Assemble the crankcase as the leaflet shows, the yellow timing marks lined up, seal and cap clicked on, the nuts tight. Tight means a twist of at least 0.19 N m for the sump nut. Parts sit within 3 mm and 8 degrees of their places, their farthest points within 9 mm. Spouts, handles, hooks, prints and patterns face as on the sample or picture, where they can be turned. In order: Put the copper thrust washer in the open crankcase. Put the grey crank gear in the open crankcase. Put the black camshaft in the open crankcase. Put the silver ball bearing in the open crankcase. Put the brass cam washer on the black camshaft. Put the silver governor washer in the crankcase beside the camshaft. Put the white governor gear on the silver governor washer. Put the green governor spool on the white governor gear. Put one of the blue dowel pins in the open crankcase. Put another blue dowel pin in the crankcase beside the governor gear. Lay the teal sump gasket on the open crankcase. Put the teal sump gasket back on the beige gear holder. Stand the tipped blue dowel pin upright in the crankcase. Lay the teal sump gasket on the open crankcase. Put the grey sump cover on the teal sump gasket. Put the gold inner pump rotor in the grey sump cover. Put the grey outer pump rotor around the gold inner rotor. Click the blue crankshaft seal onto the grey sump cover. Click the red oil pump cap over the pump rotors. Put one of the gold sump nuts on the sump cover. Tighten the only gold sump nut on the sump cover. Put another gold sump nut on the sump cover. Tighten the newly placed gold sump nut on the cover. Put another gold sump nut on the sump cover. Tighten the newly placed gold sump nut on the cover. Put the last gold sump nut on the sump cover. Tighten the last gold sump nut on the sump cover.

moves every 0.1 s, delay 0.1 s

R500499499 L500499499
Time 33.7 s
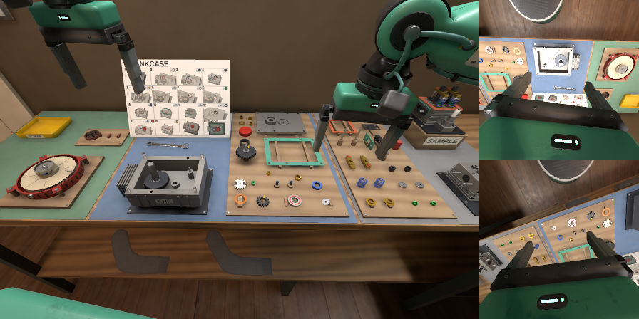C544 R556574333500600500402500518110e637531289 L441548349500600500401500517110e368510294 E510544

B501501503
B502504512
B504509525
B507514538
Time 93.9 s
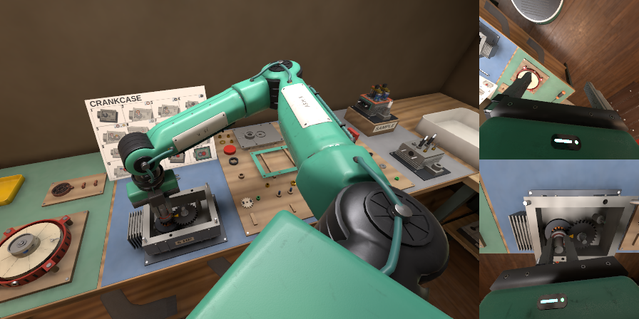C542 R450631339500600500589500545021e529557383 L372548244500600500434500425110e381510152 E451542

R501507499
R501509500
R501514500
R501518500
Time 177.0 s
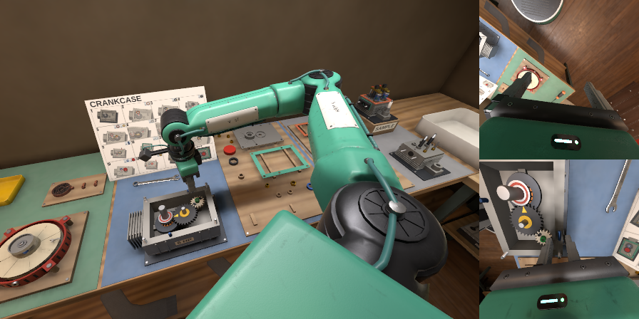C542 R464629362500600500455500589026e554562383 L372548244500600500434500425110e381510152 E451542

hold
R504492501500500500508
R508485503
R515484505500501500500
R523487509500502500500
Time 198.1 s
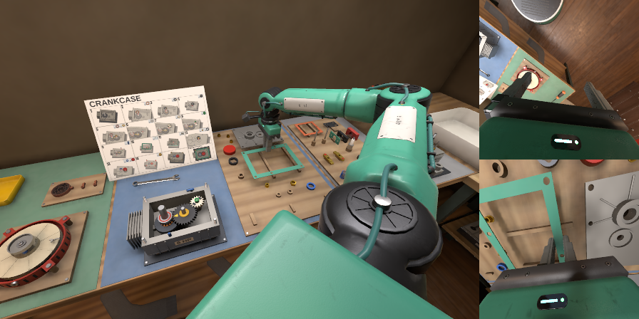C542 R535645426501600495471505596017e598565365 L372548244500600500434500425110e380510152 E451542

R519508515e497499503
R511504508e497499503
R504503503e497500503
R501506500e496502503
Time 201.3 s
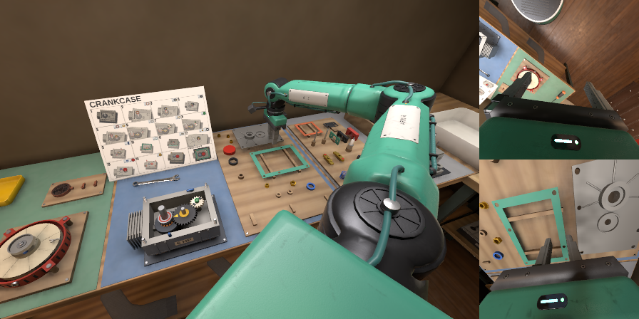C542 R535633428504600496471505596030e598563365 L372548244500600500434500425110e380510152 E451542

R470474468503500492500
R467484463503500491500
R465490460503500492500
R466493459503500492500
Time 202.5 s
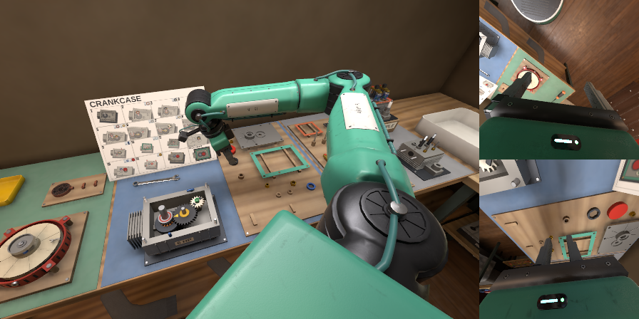C542 R492621380538592511471501596030e564561381 L372548244500600500434500425110e380510152 E451542

R462501463502500492500e434478509
R459506466502500493500e429471504
R459512471503500492500e426473498
R461514477503500493500e431484494
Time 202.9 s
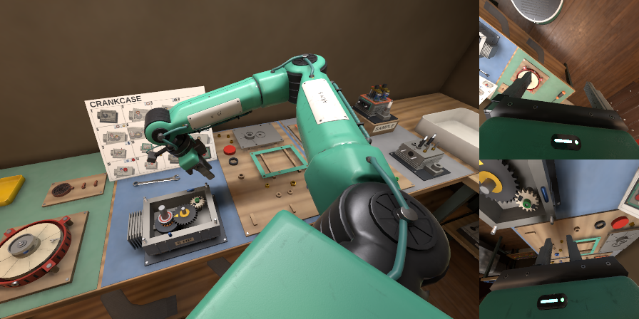C542 R476624367549586514471500596030e535551383 L372548244500600500434500425110e381510152 E451542

R466516484503500494500
R475514490502500496500
R486509494501500498500
R494504497
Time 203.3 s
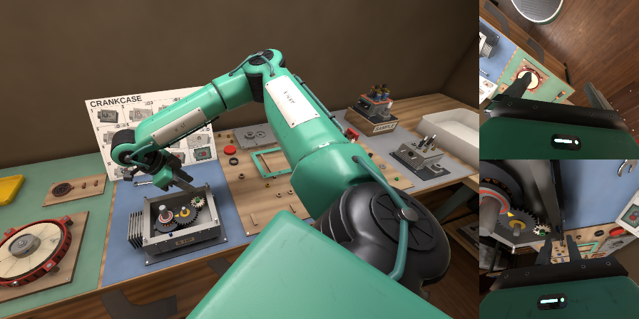C542 R465629362555582517471499596030e517551380 L372548243500600500434500425110e381510152 E451542

hold
hold
hold
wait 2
R501500500
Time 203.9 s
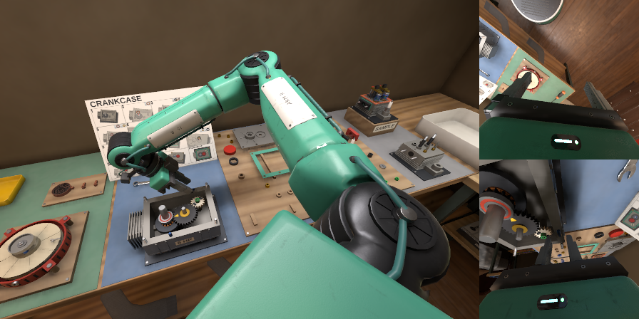C542 R464630362555582517471499596030e516552380 L372548243500600500434500425110e381510152 E451542

R502500501
hold
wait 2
R501499500500500500496
hold
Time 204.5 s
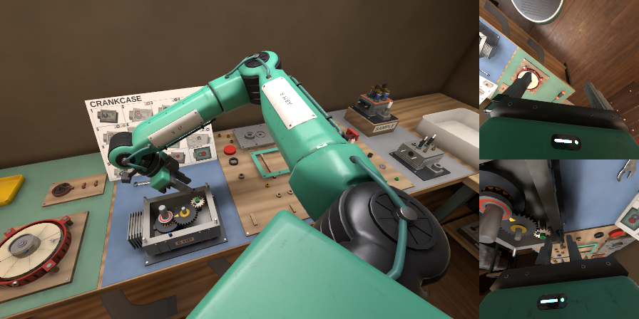C542 R464630362555582517471499596030e516552380 L372548243500600500434500425110e381510152 E451542

R501499499500500500496
R501500499500500500496
hold
hold
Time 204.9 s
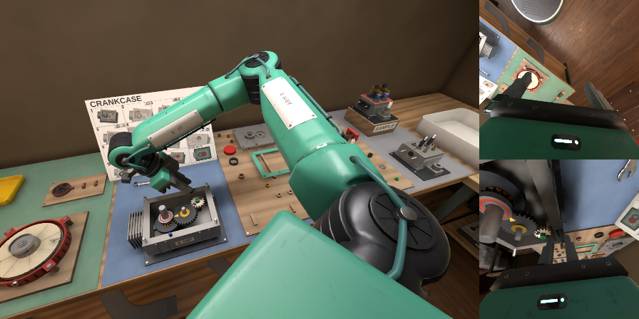C542 R464630362555582517471499596022e516552380 L372548243500600500434500425110e381510152 E451542

R501499500
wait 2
R501502500500500500496
R501506500
R501507500500499500497
R501506500
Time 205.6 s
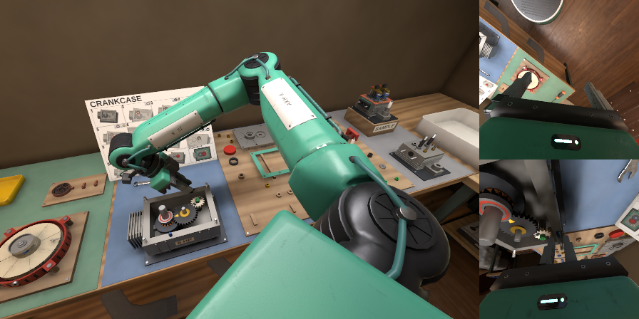C542 R464632362555582517471499596015e516553380 L372548243500600500434500425110e381510152 E451542

R501505500
R501504500
hold
hold
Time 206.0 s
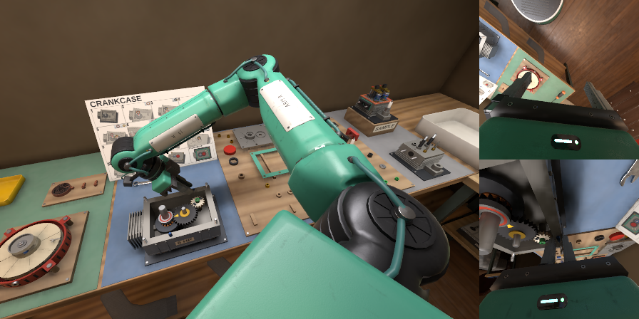C542 R464633362555582518470499596015e516554380 L372548243500600500434500425110e381510152 E451542

R501500500500500500494
hold
hold
R501500499500500500497
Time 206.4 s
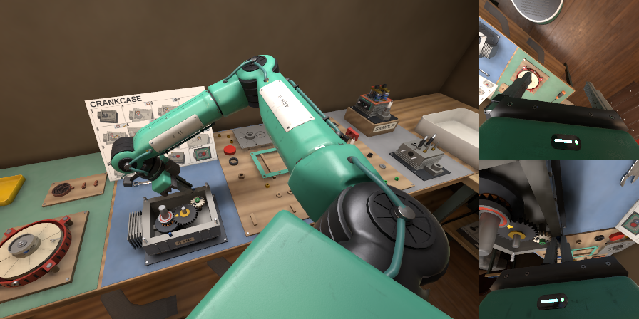C542 R464634362555582518470499596008e515554380 L372548243500600500434500425110e381510152 E451542

hold
hold
hold
R502500500500500500497
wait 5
R501495499
R501490499
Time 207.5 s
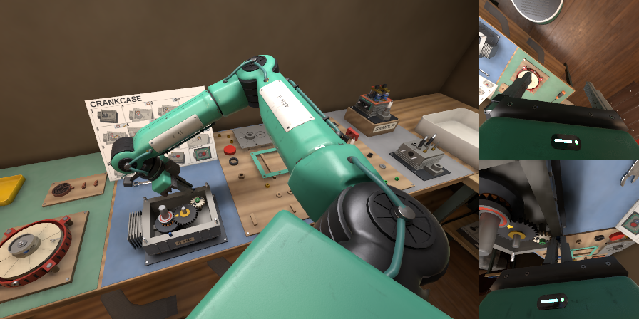C542 R464634362555581518470499596007e515554380 L372548243500600500434500425110e381510152 E451542

R501488500e500490499
R501490500499499500500e498487498
R501494500494493498500e495487497
R501498500488487496500e496493498
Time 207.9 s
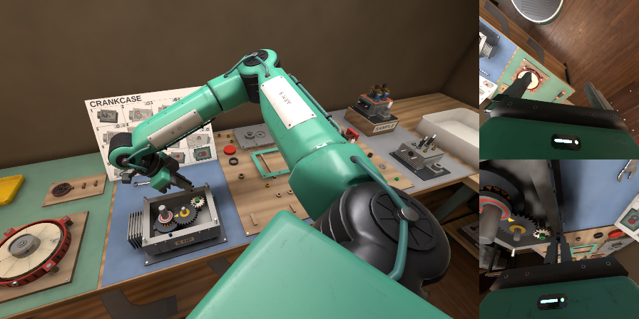C542 R464629362555582517469501595007e515549380 L372548243500600500434500425110e381510152 E451542

R501500500484483495500
R501500500482482495500
R501499500481480494500
R501499500480479494500
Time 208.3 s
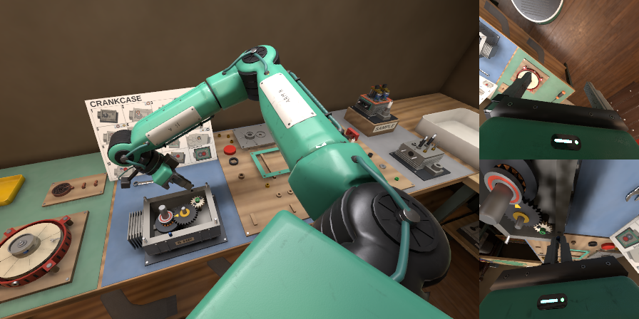C542 R464629363558581512448525582007e515550380 L372548243500600500434500425110e381510152 E451542

R501500499480479494500
R501500499479478493500e491496497
R501500500478477493500
R500499500478476493500e490500497
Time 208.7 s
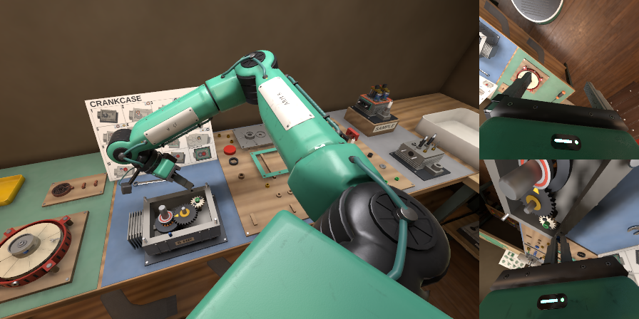C542 R464630362562578507432548555007e514551379 L372548243500600500434500425110e381510152 E451542

R501500500477476493500e489503497
R501500500477476493500e486496495
R501500500477475492500
R501499499476475492500e488503496
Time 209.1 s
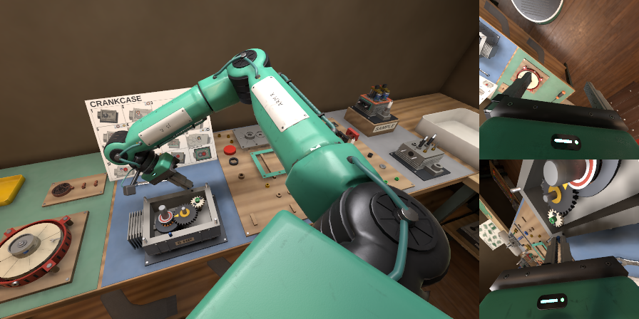C542 R464630363568573504427568505007e508550378 L372548243500600500434500425110e381510152 E451542

R501500499476475493500
R501500500476475493500e485498494
R501500499477475493500e484495493
R501499499477475493500
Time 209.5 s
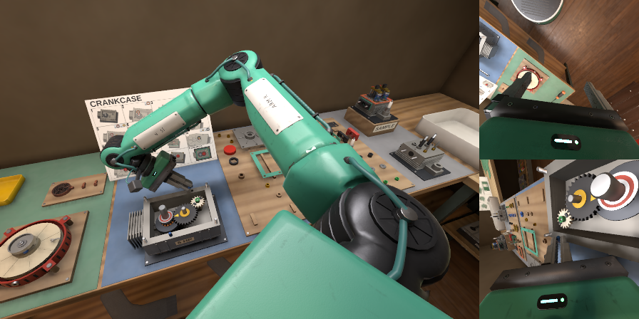C542 R464630362574567506442568456007e503549376 L372548243500600500434500425110e381510152 E451542

R501500499477475493500e488501495
R502500500477476492500e486495493
R501499500478477493500
R501499499478477493500
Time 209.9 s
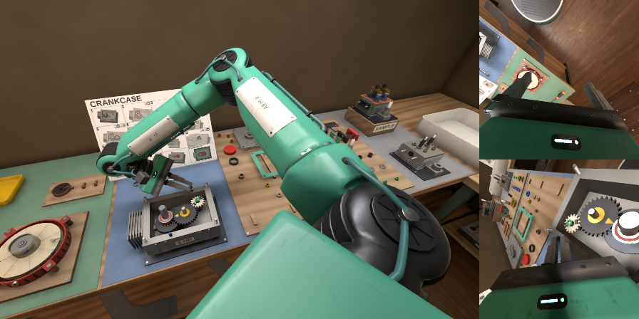C542 R464630362578561511471552420007e499549374 L372548243500600500434500425110e381510152 E451542

R502500499479478494500
R502500500480479494500
R501500500481480494500e495502498
R501500499482480494500
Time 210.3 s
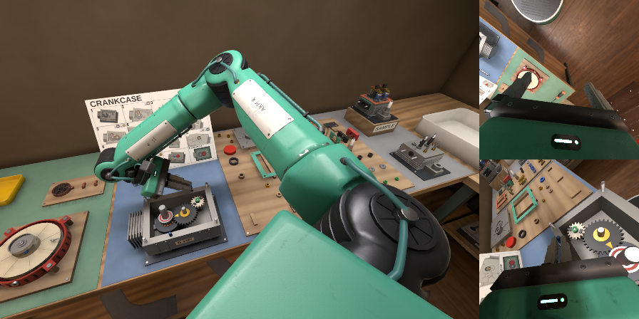C542 R464630362579559517499529404007e498550374 L372548243500600500434500425110e381510152 E451542

R501499499483482495500
R502500499488487496500e502510502
R502499499494494498500
hold
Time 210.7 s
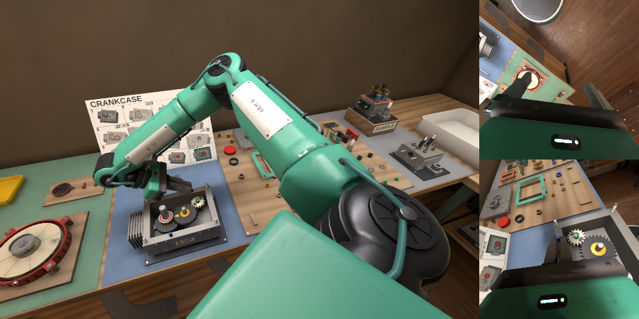C542 R464630362579557523524505403007e498552374 L372548243500600500434500425110e381510152 E451542

R502499500
hold
hold
hold
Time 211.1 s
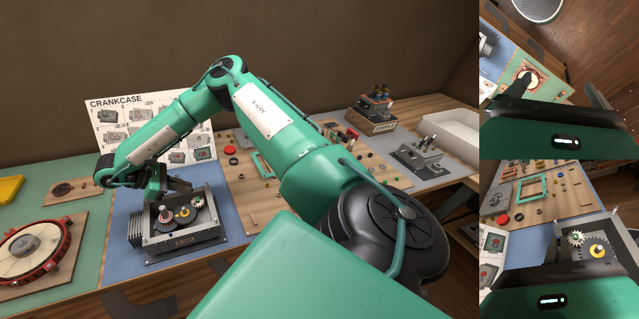C542 R464630362579557523526504403007e498553374 L372548243500600500434500425110e381510152 E451542

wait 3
R501499500500503500500
R501499500500507500500
R501500501499510500500
R501501501499512500500
R501500501499513500500
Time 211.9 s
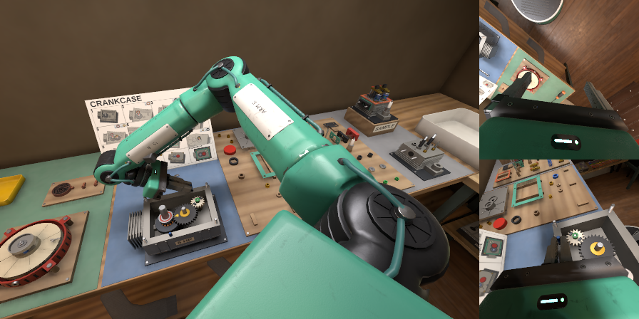C542 R464630362581557514515503401007e499554375 L372548243500600500434500425110e381510152 E451542

R501500500499512501500
R501500500499512501500e501503501
R501500500499512500500
R501499500499511500500
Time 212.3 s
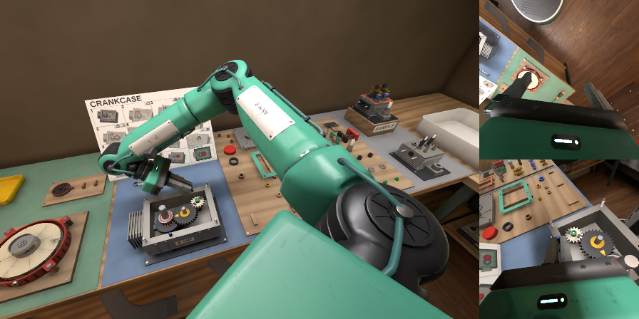C542 R464631362582558499497502400007e501556376 L372548243500600500434500425110e381510152 E451542

R501499500499509500500
hold
R501500500500502500500
hold
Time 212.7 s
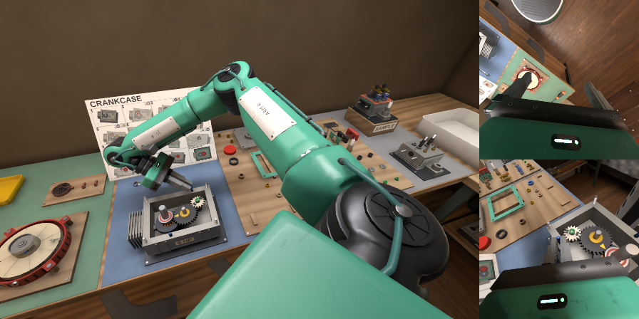C542 R464631362581558489487501401007e502557376 L372548243500600500434500425110e381510152 E451542

hold
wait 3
R502500499
R503501499
hold
